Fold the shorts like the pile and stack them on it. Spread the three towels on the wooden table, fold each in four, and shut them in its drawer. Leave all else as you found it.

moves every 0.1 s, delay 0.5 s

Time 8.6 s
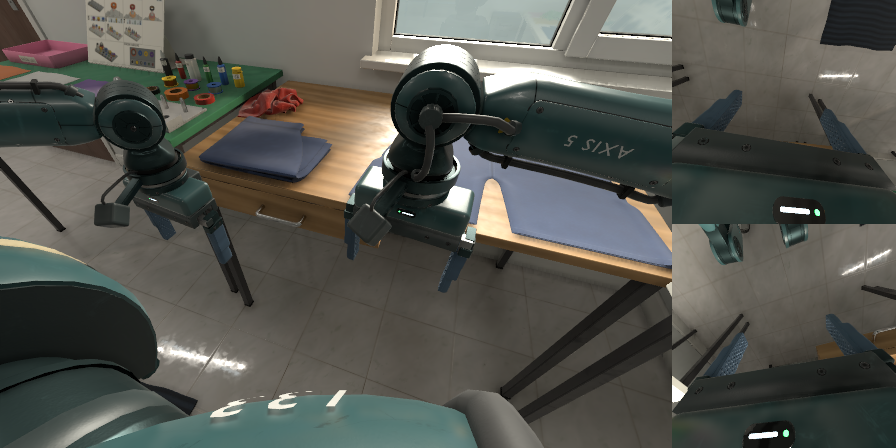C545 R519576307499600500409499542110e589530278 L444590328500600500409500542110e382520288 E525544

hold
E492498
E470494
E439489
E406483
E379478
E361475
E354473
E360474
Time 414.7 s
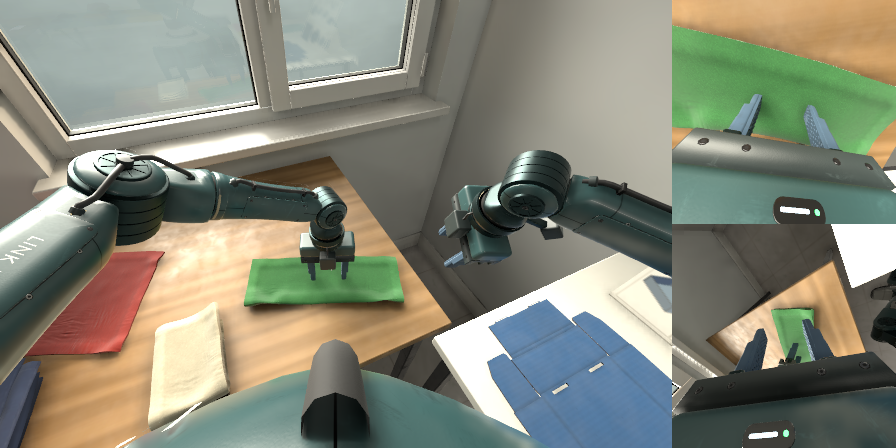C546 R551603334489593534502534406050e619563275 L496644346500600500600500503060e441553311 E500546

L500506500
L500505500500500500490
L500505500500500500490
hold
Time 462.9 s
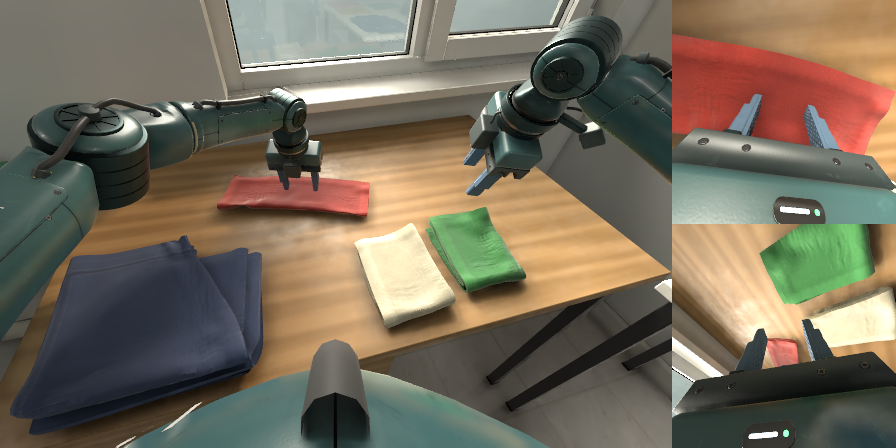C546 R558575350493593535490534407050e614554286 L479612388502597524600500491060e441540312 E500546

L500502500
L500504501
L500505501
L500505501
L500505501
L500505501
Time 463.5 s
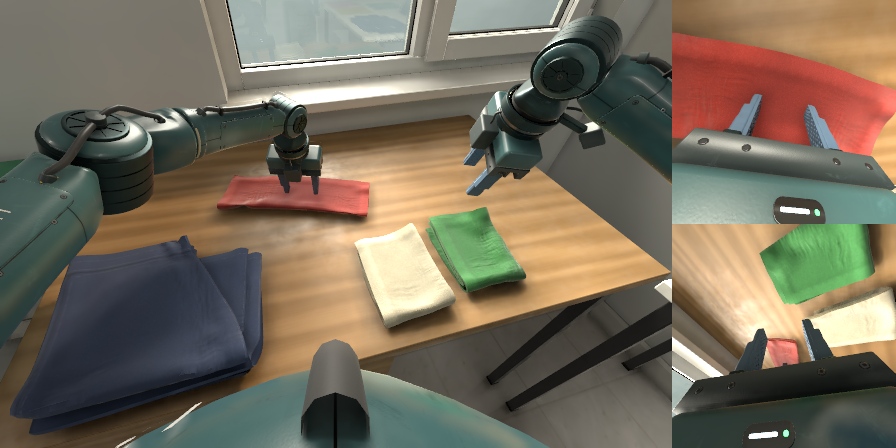C546 R558575350493593535490534407050e614554286 L479614388502597525600500491060e442542312 E500546

R500500501 L500506501
L500505501500500500490
L500505501500500500490
hold
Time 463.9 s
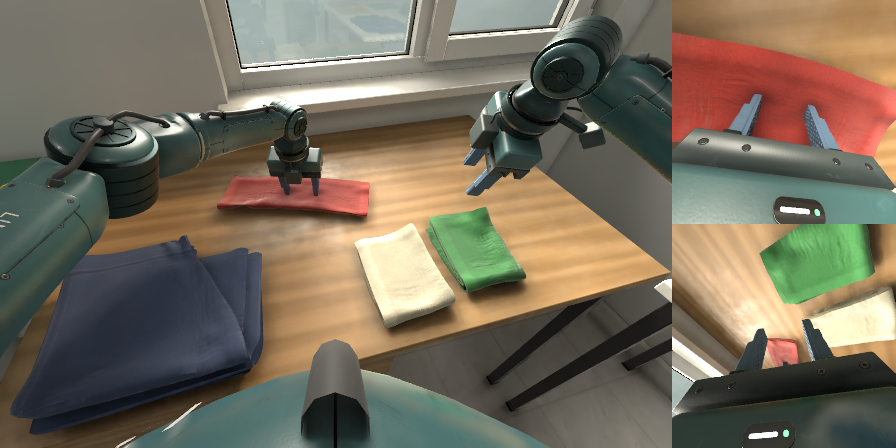C546 R558575350493593535490534407050e614554286 L479615389502597525600500491060e443544312 E500546

hold
L500505499499500500492
L500506499
L500506499500500500492
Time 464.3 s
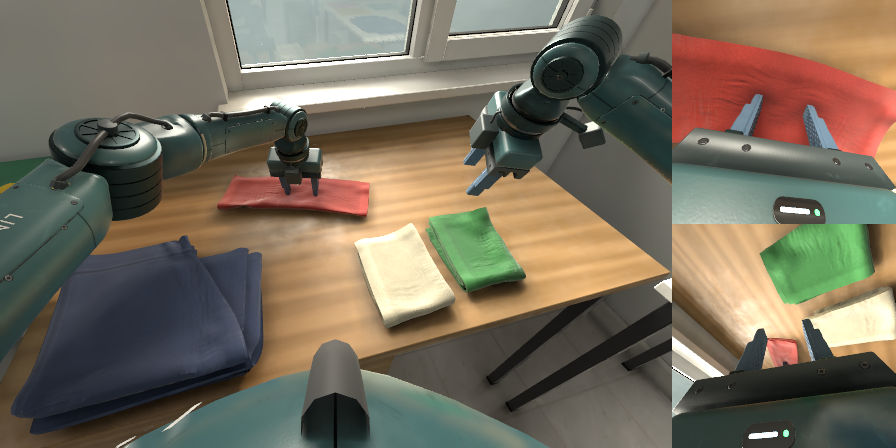C546 R558575351493593535490534407050e613554286 L479615389502597525600500491053e443544312 E500546

hold
L500506500499500500490
hold
L500506499499500500493
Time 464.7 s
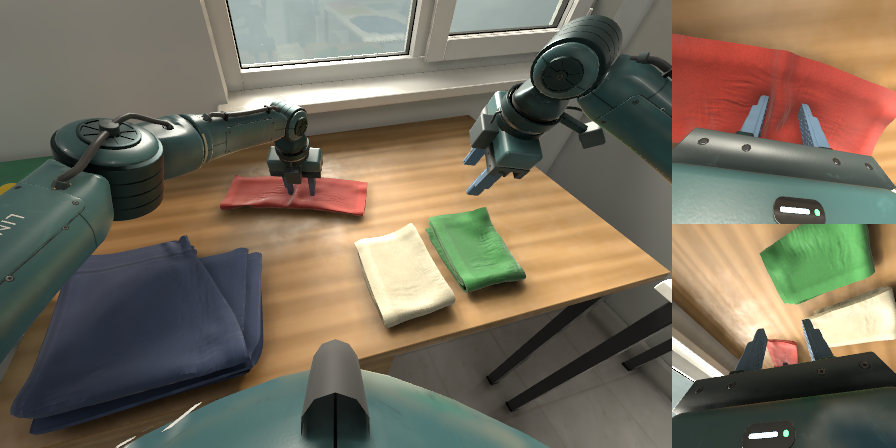C546 R558575351493593535490534407050e613554286 L479615390502597525600500491043e443544312 E500546

hold
L500506499500500500490
L500506499500500500490
L502506498499500500492
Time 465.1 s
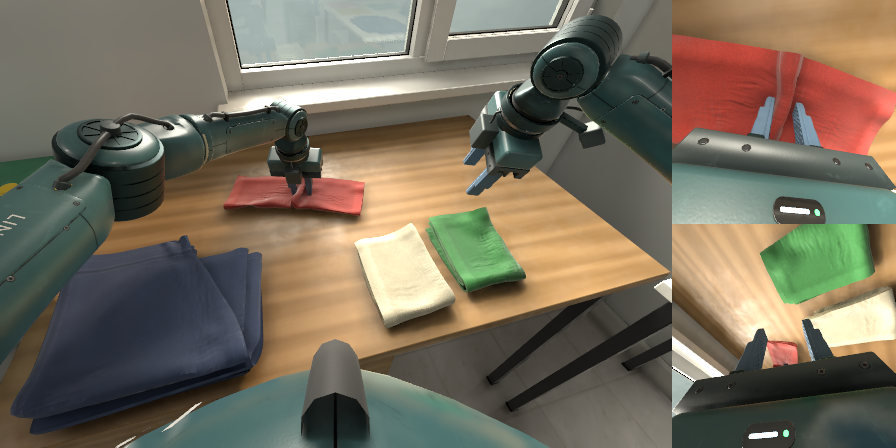C546 R558575351493593535490534407050e613554286 L479615390502597525600500491027e444544312 E500546

L502506498499500500492
L502507498499501499494
L502507499499501499494
L502506499499500500494
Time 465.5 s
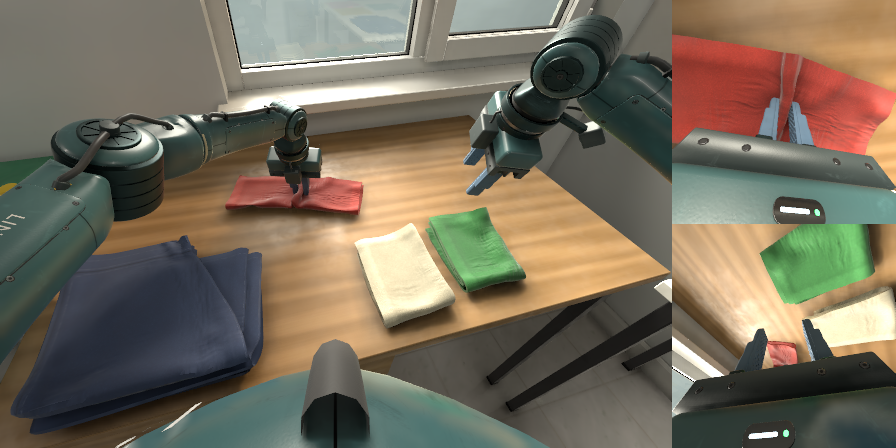C546 R558575351493593535490534407050e613554286 L479615390502597525600500492015e443544312 E500546

hold
hold
hold
hold
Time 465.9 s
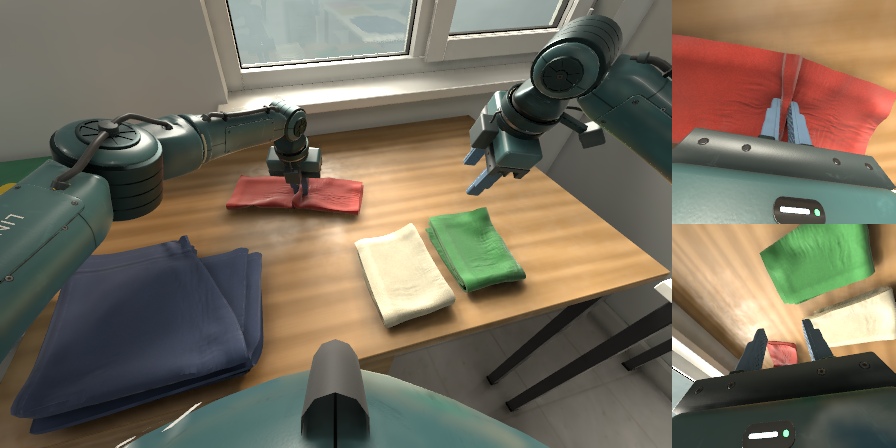C546 R558575351493593535490534407050e613554286 L479615390502597525600500491012e443544312 E500546

hold
L502504498
L502500498
L501495499
L501488499
L501480499
L500473499
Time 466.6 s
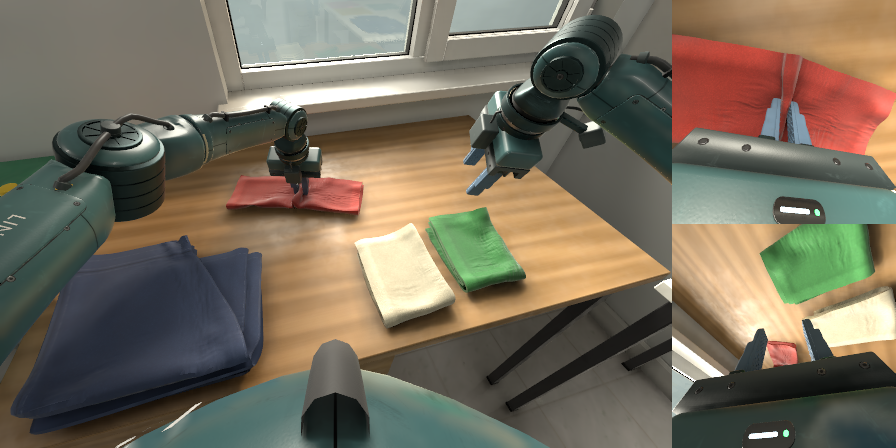C546 R558575351493593535490534407050e613554286 L479615390502597525600500492012e444544312 E500546

L500469499
L500467498
L500466498500501499500e494478499
L500466498
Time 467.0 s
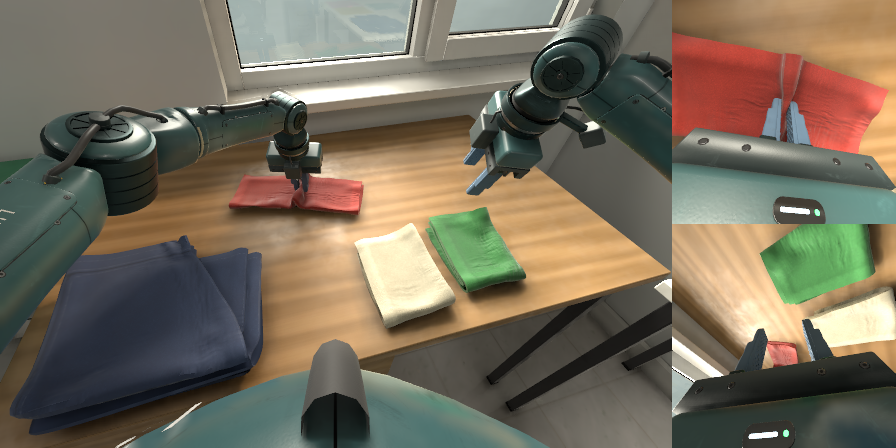C546 R558575350493593535490534407050e613554286 L479611389502597524600500491010e443542312 E500546

L500467498
L501470498
L501475497
L501479497
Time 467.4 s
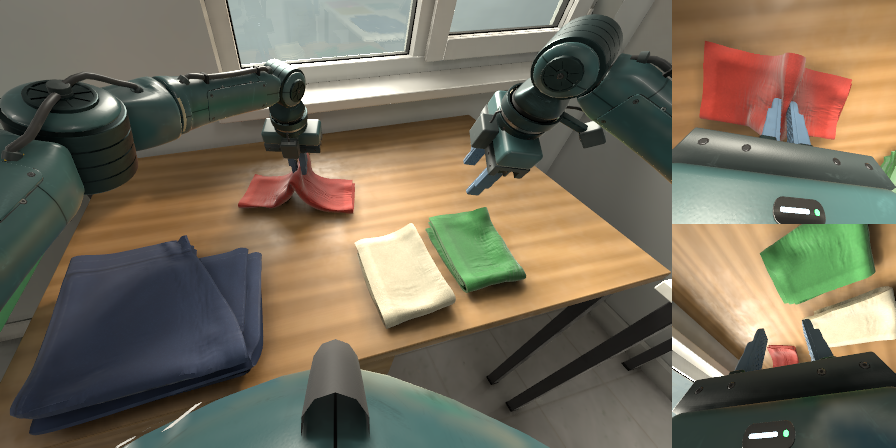C546 R558575350493593535490534407050e613554286 L480598388502597524600500491010e440535312 E500546

L501483497500498500500
L500486496500496500500
L500487494500493500500
L500488493500490500500
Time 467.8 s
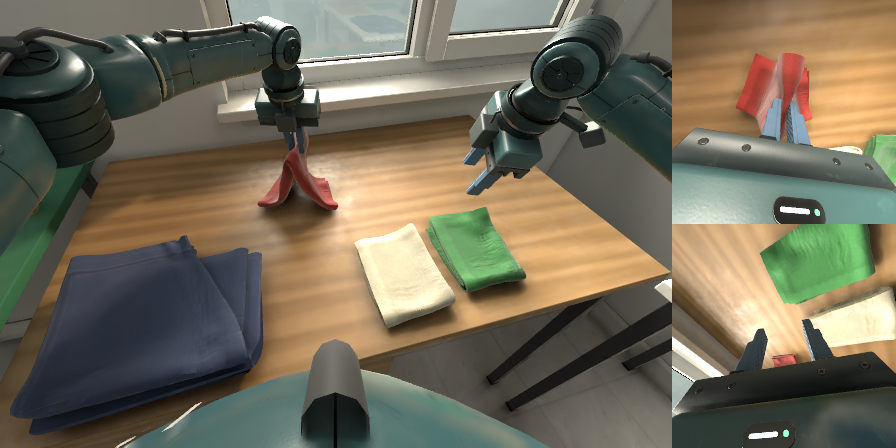C546 R558575350493593535490534407050e613554286 L480584388503597524600499491010e438527311 E500546

L500489492499487501500
L500490491499485500500e502487497
L501491490500484500500
L500491490500484500500
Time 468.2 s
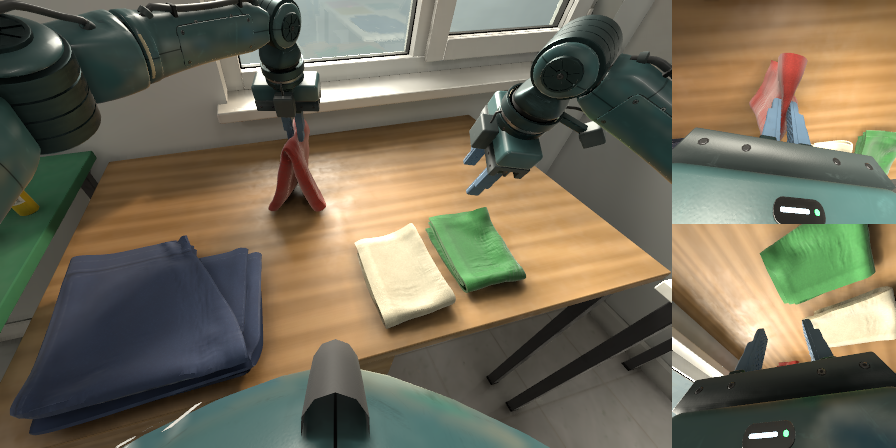C546 R558575350493593535490534407050e613554286 L480576386502597525600499495010e437523310 E500546

L500493490499484500500
L500494490499483500500
L501495490500483501500
L501495490500484501500
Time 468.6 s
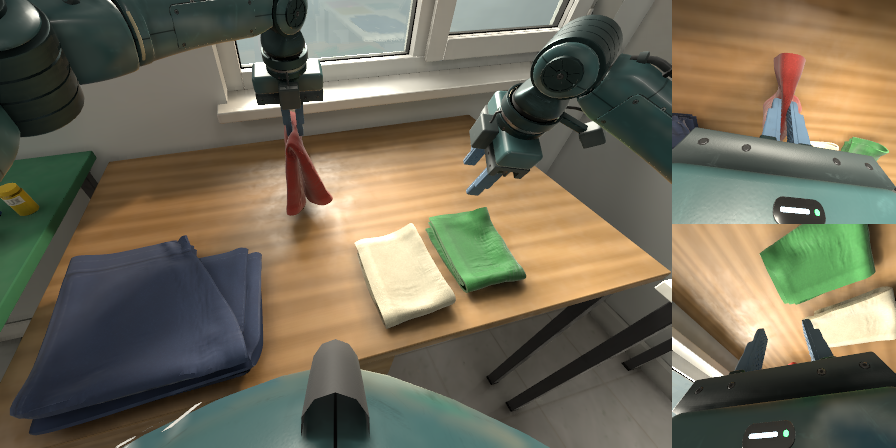C546 R558575350493593535490534407050e613554286 L480572382497597524599499516010e437518309 E500546

L500496490499484500500
L500497490499483500500
L501497490500483500500e504493498
L501498490500484500500e503492497
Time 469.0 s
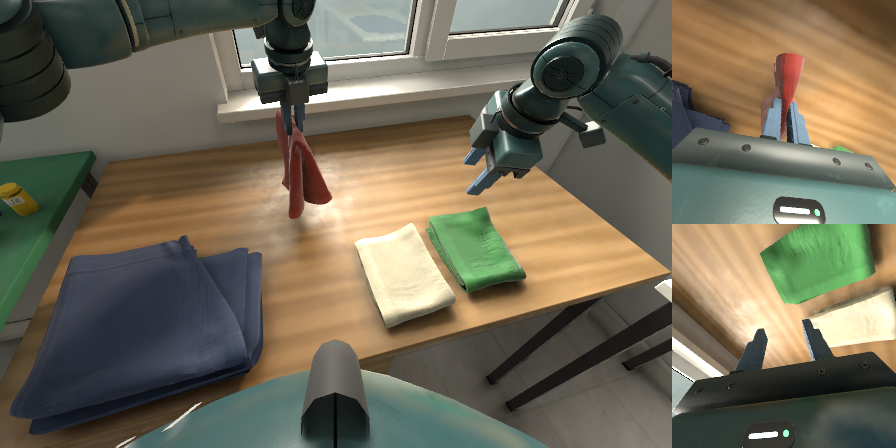C546 R558575350493593535490534407050e613554286 L480568378491597522591500540010e437515308 E500546

L501499490500485500500
L500500490499485500500
L501500490500484500500
L501500490500484500500
